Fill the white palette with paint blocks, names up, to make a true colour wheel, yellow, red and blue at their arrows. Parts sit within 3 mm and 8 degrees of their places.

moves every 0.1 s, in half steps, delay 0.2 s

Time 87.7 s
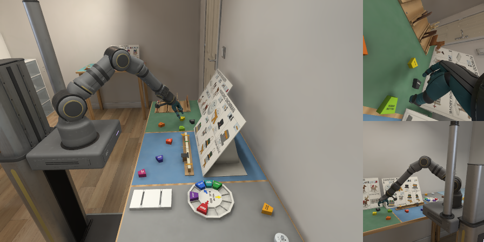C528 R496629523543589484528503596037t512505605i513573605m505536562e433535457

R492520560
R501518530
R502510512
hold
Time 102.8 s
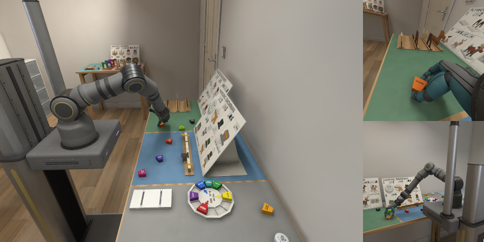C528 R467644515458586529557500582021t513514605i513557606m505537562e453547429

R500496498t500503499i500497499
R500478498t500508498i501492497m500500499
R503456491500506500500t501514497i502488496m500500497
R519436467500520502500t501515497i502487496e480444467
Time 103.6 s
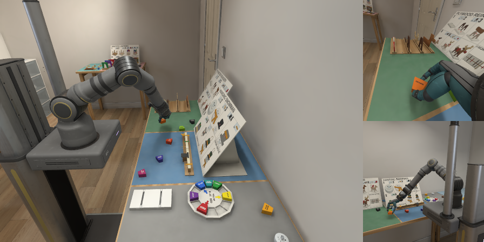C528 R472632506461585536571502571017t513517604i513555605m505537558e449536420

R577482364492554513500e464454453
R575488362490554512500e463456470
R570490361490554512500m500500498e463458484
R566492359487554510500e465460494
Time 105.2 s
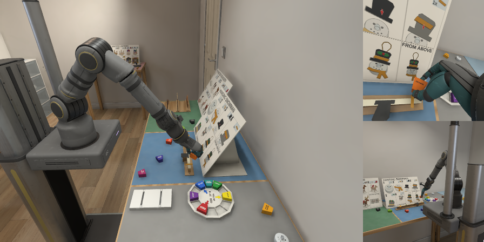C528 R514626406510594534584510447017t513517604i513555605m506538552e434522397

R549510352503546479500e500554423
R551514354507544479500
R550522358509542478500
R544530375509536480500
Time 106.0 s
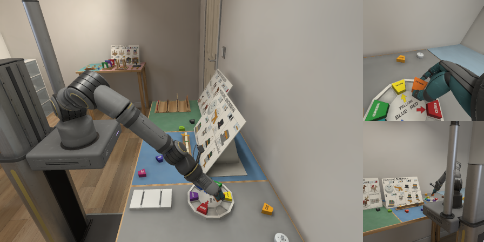C528 R530633361543586526551501414017t513517604i513555605m506538552e436543377

R503510495500504498500
hold
R500500502
hold
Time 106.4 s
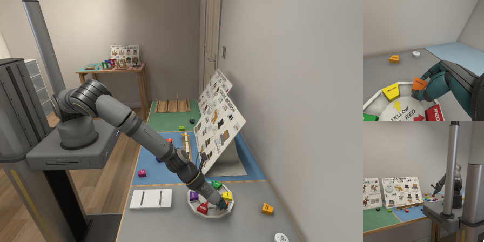C528 R531636359545586525548500412017t513517604i513555605m506538552e436546375

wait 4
R500500502
hold
hold
R500506500
R498514498500502500500t502514497
R498520498
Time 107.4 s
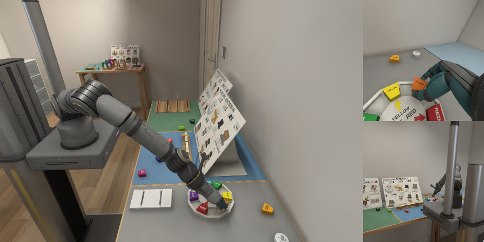C528 R531636359545586525548500412017t513517604i513555605m506538552e437546375

R498520498
R498520500
R500518500
R500512500
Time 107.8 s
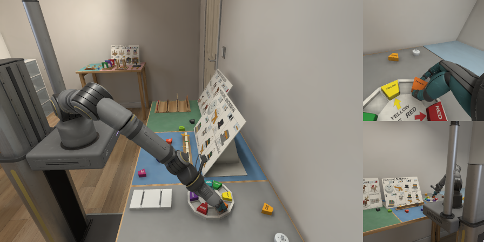C528 R531640359546586525547500412017t514517604i513555605m506538552e437549374

R500508500
R500506500
hold
hold
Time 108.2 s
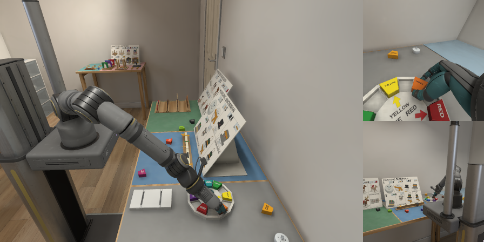C528 R531642359546586525547500412017t514517604i513555605m506538552e437551374

hold
R500498502t501507499i501493498
Rt501500500i500499500
Rt500499500i500501500
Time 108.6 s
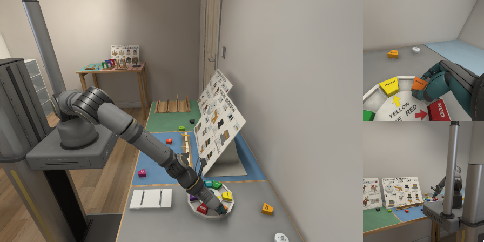C528 R531642359546586525547500412017t514517604i513556605m506538552e437551374

Rt500498500i500501500
Rt500498500i500501500
Rt500497500i500502500
Rt500492500i500511500m500499504
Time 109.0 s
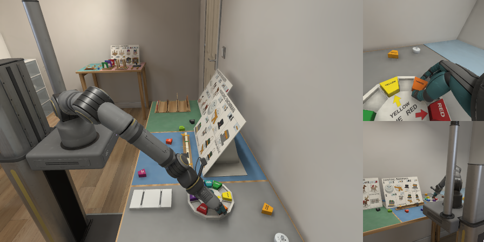C528 R531642359546586525547500412021t514515604i513558606m506538552e437551374

Rt500489500i500516499m500498506
Rt500492500i500512500m500499507
R500484498t500497500m500500505e496492499
R500464500m500500504e492474503
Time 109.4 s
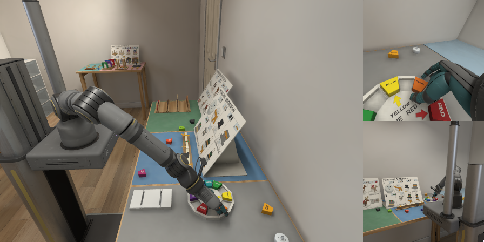C528 R531642359546586525547500412036t513506604i513572605m506536558e437551374

R489444522499498504500e490446516
R479432558495494509500
R465438595490488512500
R455452623488484514500t499500500
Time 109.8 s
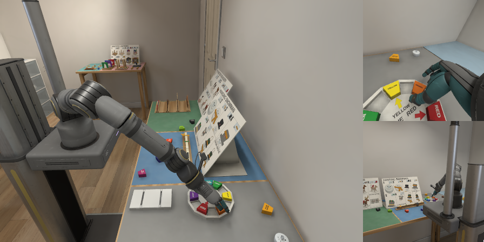C528 R529634362544587524548500412037t513506604i513573606m506536562e435543376

R446472639490480514500
R443484645492478511500e491448544
R439492648493476509500e490460536
R439496646497474507500e493468530
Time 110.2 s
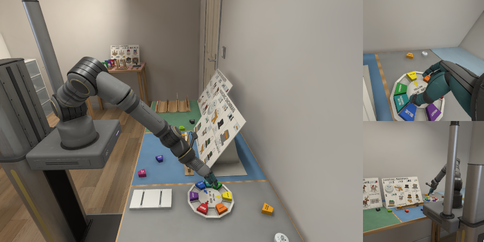C528 R521628385535591523557498418037t513505604i513573606m506536562e434530385

R437498644498470502500e494474527
R435500645500468500500e498480523
R432502641502464498500
R430502639504462497500
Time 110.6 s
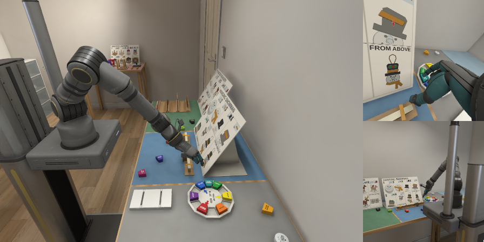C528 R510627410529592526570498429037t513505604i513573606m506536562e433525390

R427502638504460497500
R425504634504456499500e510502514
R422508632504452501500
R421510626504450501500
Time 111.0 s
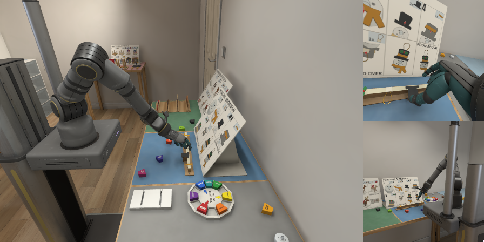C528 R497628435523591533585497447037t513505604i513573606m506536562e434524393

R430514615504450501500
R439518599505454503500
R457522574503464504500
R476522549500476502500
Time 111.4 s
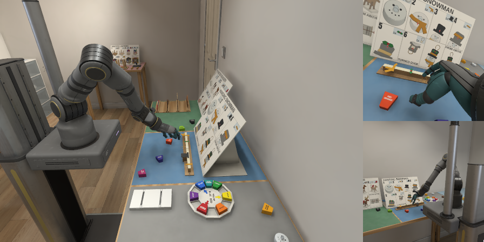C528 R484630456512591541597499475037t513505604i513573606m506536562e438527396

R490516524500486502500e516522499
R497508509
hold
R500500500
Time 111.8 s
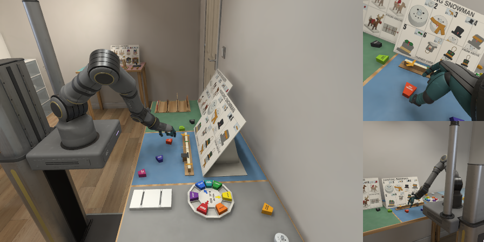C528 R480633463506591542599500486037t513505604i513573606m506536562e441530397

hold
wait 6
R500512502t500504500i500497500
R501524508500498498500t500505500i500496500
R500538514t500505500
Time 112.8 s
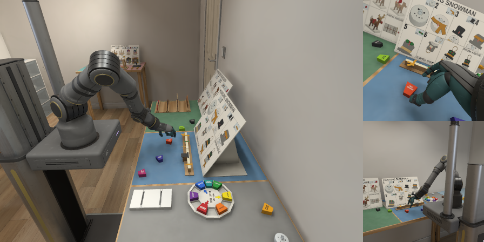C528 R480634463505591542599501486036t513506604i513573606m506536562e441531397

R501542518t500504500i500496500
R501538518t500504500i500496500
R502532514t500504500i500496500
R501522508t500504500i500495500
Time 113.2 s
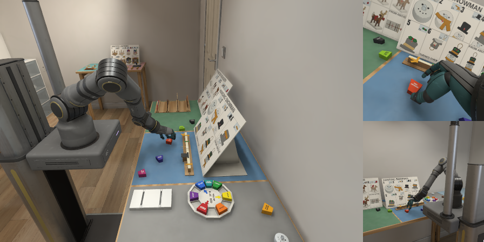C528 R480640466506591542599500487028t513512604i513568606m506536562e447538399

R501514504t500504500i500495500
Rt500504500i500494500
Rt500504500i500494500
R500500500t500504500i500494500
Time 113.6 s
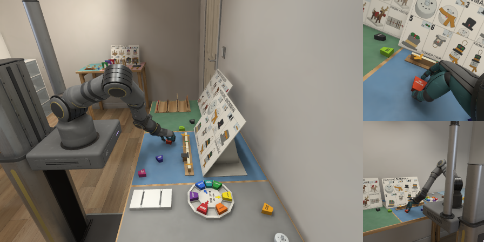C528 R481644467506591542599500487020t513516604i513562606m506536562e449541400

Rt500504500i500494500
Rt500502500i500496499
R500496500t500507498i501491497m500500499
R502478498t501513497i502487496m500500497
R505456491502504500500i502487496
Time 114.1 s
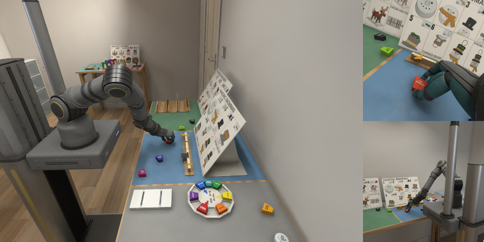C528 R481644467506591542599500487017t513518605i513558606m506536562e449541400

R517434465503516504500t501515497m500500497e454436481
R532424434505528507500m500500497
R550432399506540509500i501487497
R560448375508544511500m500500497
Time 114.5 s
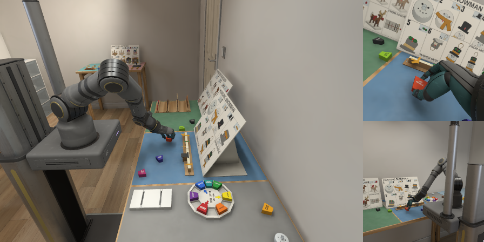C528 R482636464507590542598501481016t513518604i513557605m506536558e442532397

R568468359508548511500e444460471
R569482353506550509500e459476474
R567492351503552508500i502486496m500501498e477488482
R565498353501552506500e488496488
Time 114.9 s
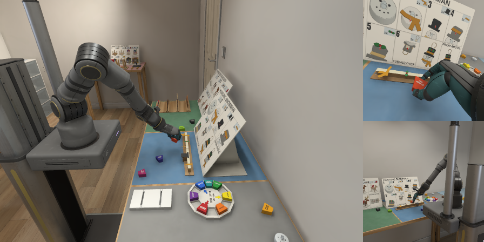C528 R493627442513589544589508456016t513519604i513557606m506536555e431523392

R563502352499554504500e498504490
R561506352499554504500e507512491
R557508351496556503500e513518492
R555508351494558501500e518524489
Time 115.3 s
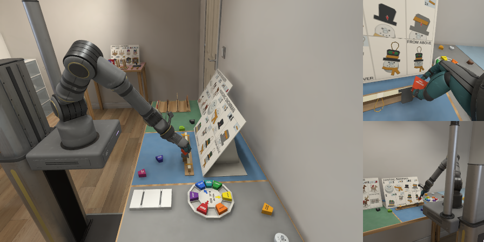C528 R505627416523589539571512430016t513519604i513557605m506537553e430523390

R551508352492558499500e522532488
R546508350489558498500e528538485
R542510351488560498500e530546485
R539514356486558498500e534554484
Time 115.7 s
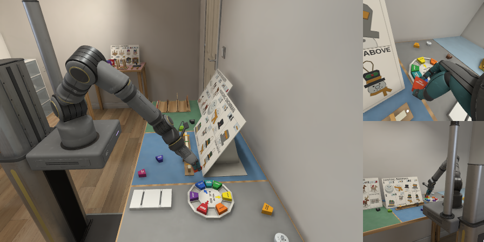C528 R514629390534590527543510410016t513519604i513557605m506537553e434528388

R534522373486554498500e536562486
R526528396488546498500
R517532430491534497500
R510530462493522497500
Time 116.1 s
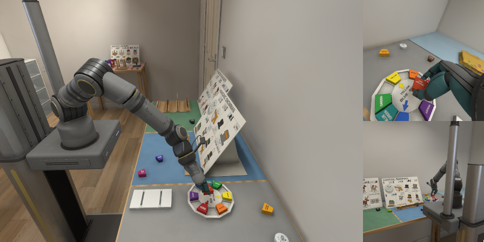C528 R521631365541591507510503401016t513519604i513557605m506537553e439538385

R503520483
hold
hold
R500500502
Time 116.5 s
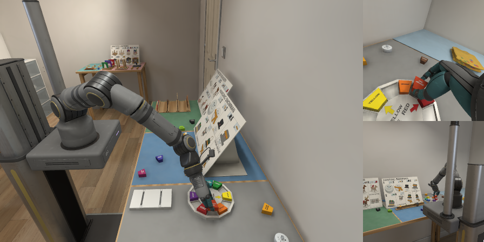C528 R523636357542591499497500400016t513519604i513557605m506537553e442543385

hold
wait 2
R500506500502500500500
R502514502
R502520502502498500500
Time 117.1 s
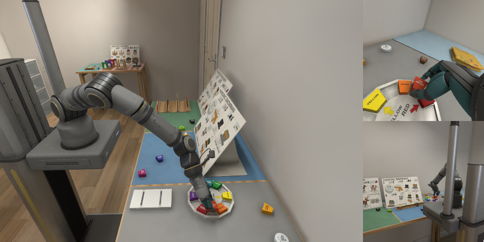C528 R523636357542591498497500400016t513519604i513557605m506537553e442543385

R502522502
R500520500
R500516500
R500512500
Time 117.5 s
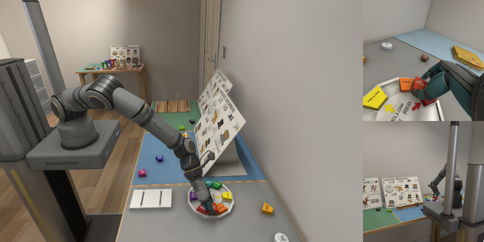C528 R523640358542591500498501400016t513519604i513557605m506537553e443546384

R500510500
hold
hold
R500500500
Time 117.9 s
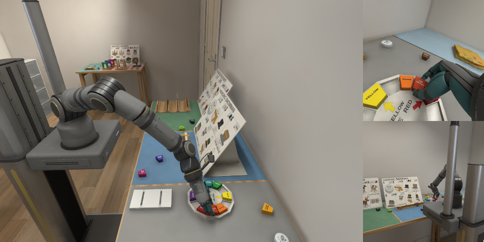C528 R523642358542591500498501400016t513519604i513557605m506537553e444547384

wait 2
Rt500507499i501493499
R500498500t500501500i500500501
Rt500499500i500501500
Rt500498500i500501500
Rt500498500i500501499
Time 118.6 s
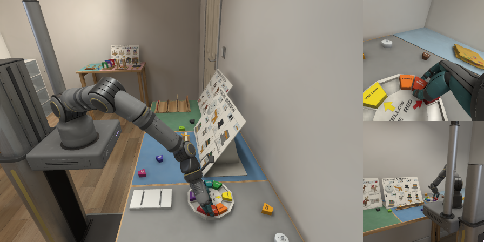C528 R523642358542591500498501400018t512518605i512558606m506537553e444547384

Rt500497500i500502500
Rt500492500i500510499m500499503
Rt500488500i500514500m500500505
Rt500491500m500500505
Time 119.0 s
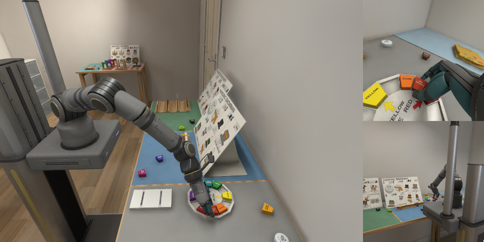C528 R523642358542591500498501400021t512515605i512561606m506537553e444547384

R500486500i500506500m500500505
R500466500m500500504
R487448520500498502500
R468438552501494504500
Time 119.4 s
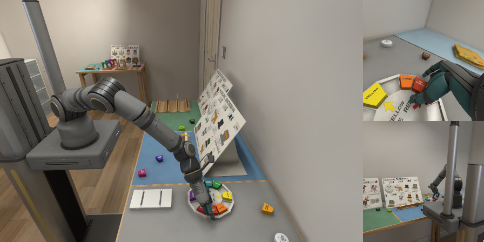C528 R523641358542591500498501400037t512505605i512573606m506537560e443545385

R446446588501488506500m500500501
R429460611499486506500
R419476625499486506500e469432535
R414486630499484508500t500501500e474444537
